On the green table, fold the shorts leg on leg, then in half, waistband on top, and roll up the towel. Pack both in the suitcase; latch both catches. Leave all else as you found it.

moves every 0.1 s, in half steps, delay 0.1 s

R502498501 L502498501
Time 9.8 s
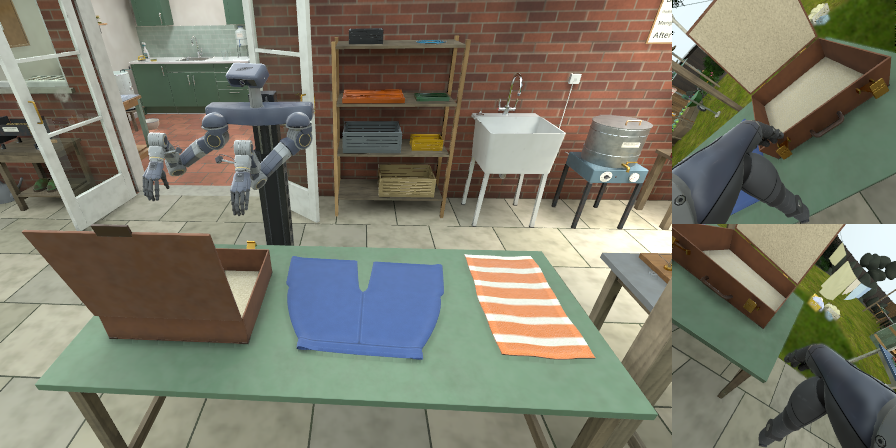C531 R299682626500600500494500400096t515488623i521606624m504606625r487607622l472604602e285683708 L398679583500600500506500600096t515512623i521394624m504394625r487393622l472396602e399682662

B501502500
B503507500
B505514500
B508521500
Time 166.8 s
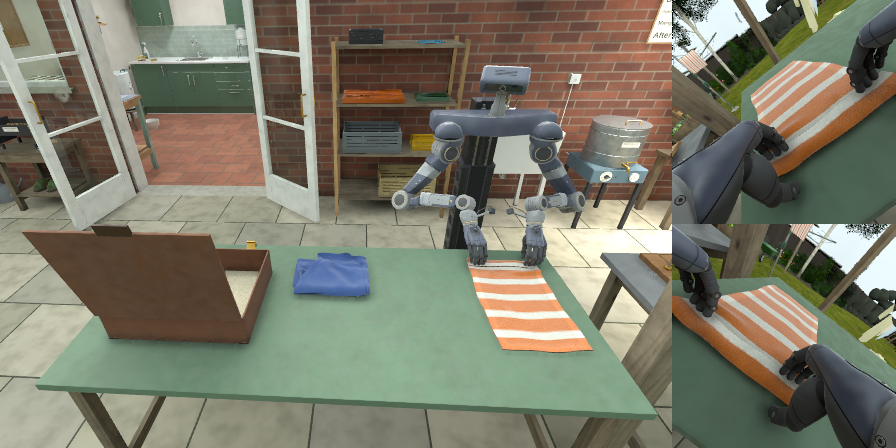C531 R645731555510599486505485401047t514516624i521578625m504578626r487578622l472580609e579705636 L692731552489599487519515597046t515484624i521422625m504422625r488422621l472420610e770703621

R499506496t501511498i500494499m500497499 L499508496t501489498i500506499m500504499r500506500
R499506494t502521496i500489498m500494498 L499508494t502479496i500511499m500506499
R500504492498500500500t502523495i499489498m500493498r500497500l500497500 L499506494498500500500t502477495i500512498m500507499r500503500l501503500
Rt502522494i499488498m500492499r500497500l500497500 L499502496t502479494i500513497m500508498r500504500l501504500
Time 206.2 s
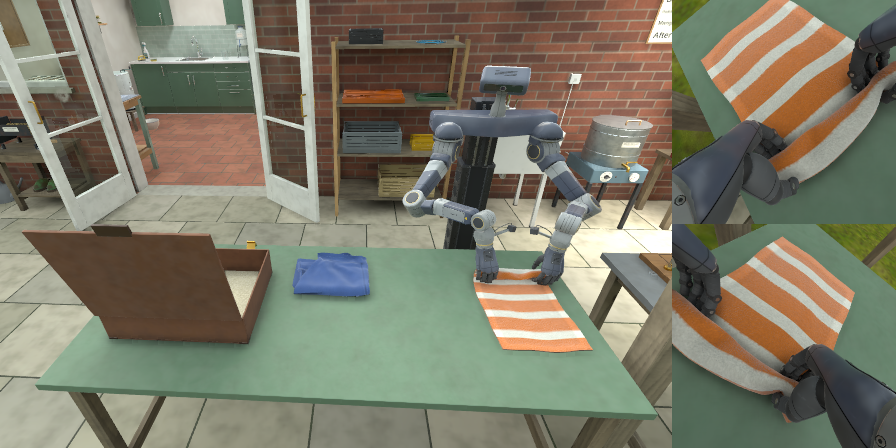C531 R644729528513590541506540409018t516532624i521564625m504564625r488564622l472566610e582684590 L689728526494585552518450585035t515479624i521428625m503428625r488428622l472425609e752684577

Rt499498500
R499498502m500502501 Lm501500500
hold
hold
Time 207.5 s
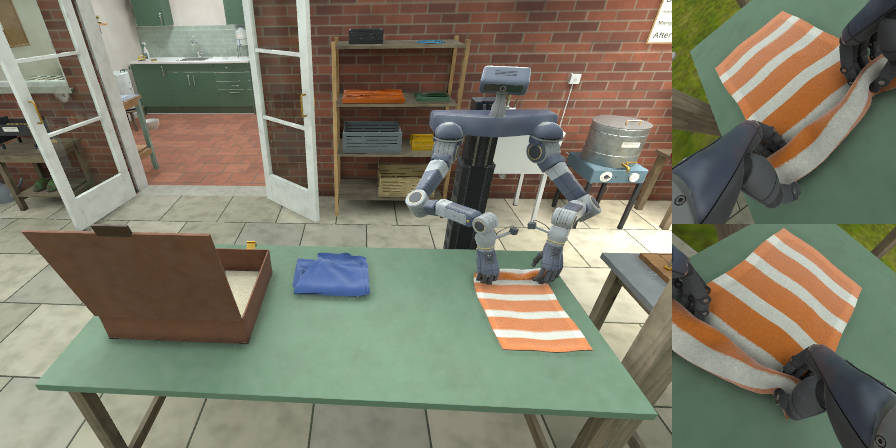C531 R644730526514588545506544411005t517540622i521560624m504560624r488559621l472561609e585682587 L691728528493592539519463591053t515486624i521420625m504417625r488419622l472417610e758689583

Rt501516494i499489497r500497500l500498500 L501508512464500502500m499498501e520534551
R500498502498500500500t501513495i499490497 L501510512464500502500
Rt500512496i499491498m500495499l500498500 L500510510464500502500m500500501
Rt500510497i500492498m500496499r500498500 L502512508464500502500
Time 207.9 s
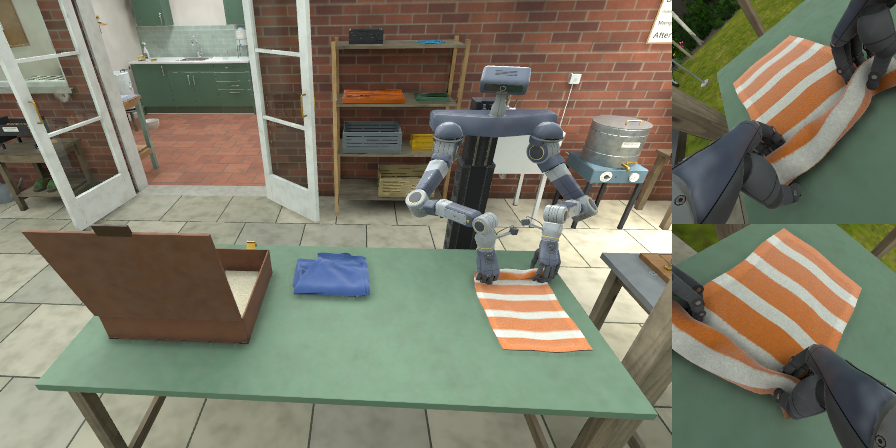C531 R644730526514589544506544410006t517540622i521560625m505560624r487557622l472559609e585682588 L691730529491599515519487597055t515487624i521419625m504416625r488418622l472416610e762696594

Rt500508497i500493498 L499508504470500503500t500497500i500503500m500504500r500503500l500503500
R500500502498500500500t500506498i500494498m500497499r500498500l500499500 L498504500m500505500
Rt499503499i500495499m500497500 L499502496496500501500t500495500i500505500m500505500r500505500l500504500
R500500500t499502500i500496500m500498500 L501502494i500504500m500505500r500504500l500504500
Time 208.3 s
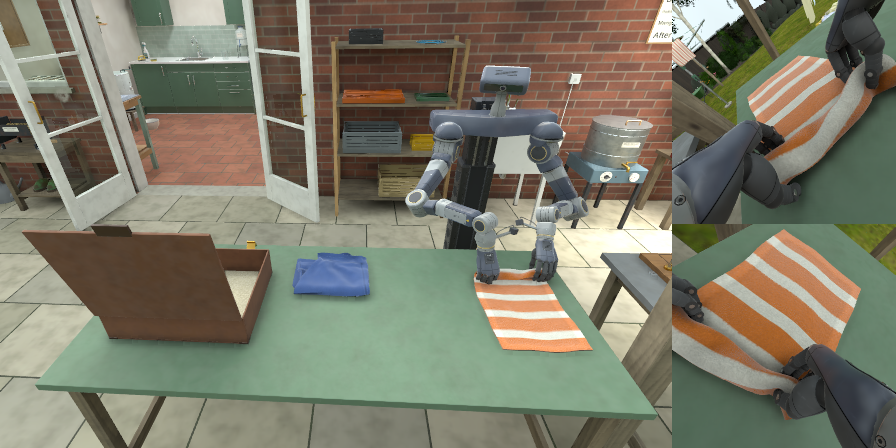C531 R644730526513589544506543410006t517538623i521560625m504560625r487555622l472557609e585682588 L691731530489599494519508598051t515487624i521421625m504419625r488420622l472419610e763702605

Rt499502500 L499502494498500500500t500495500i500505500m500505500r500505500
R500498502498500500500t499502499i500497499r500499500l500499500 L499502494i500504500m500505500r500505500l500504500
Rt499502500r500498500l501498500 L499502494498500500500t500495500i500504500m500505500r500505500l500504500
Rt499501500 L499502494t500495500i500504500m500505500r500505500l501504500
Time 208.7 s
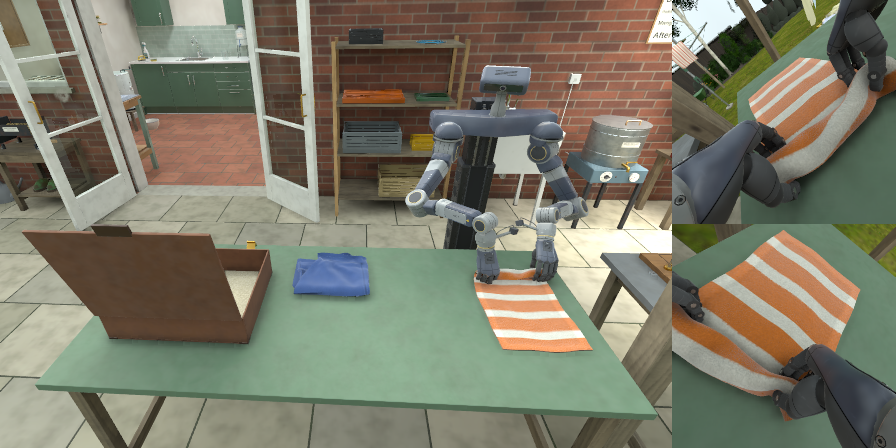C531 R644730526513589543506542410008t517536624i521559626m504559625r487554622l472556609e584682588 L690731528489599493519509598043t515484625i521426625m504425625r488426622l472423610e762702604

Rr500499500 L499502494498500499500t500489500i500504500m500505500r500505500l501504500
R500500500498500500500t499500500i500499500m500499500r500503500l500503500 L501502494t500495500i500504500m500505500r500505500l500504500
Rt499499500m499500500r500506500l500505500 L501502494504500499500t500494500i500504500m500505500r500505500l500504500
Ri499500500r500506500l500505500 L501500494516500498500t500494500i500504500m500505500l500505500e502478463
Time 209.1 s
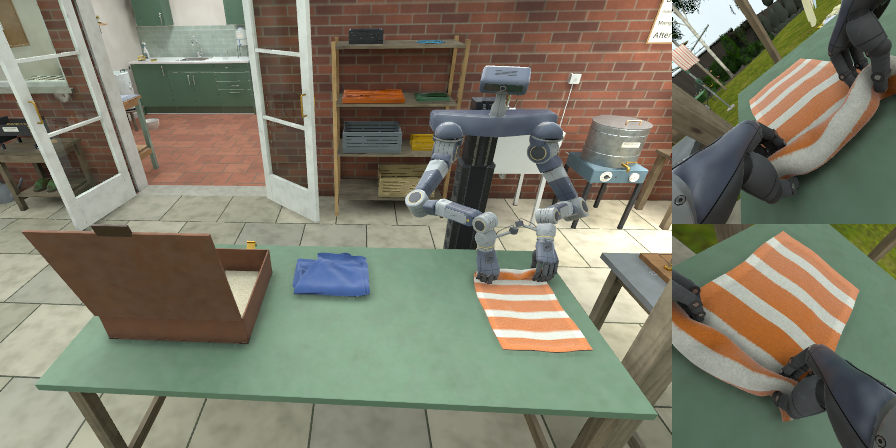C531 R644730526513590543506542409009t516535624i521559625m504559625r487553622l473555609e584682588 L690731527489599491519511598033t515478625i521431625m504430625r488431622l473427610e762702603

Rm500501500l500505500 L500498492524498498500i500505500m500505500r500504500l500505500
R500500502498500500500t499500500r500502500 L500498492526498498500t500493499l500505500
L500498492526500498500t500497499i500501500m500501500r500504500l500506500
L499498494529500499500t501486496i500505498m500503498r500505500l500505500
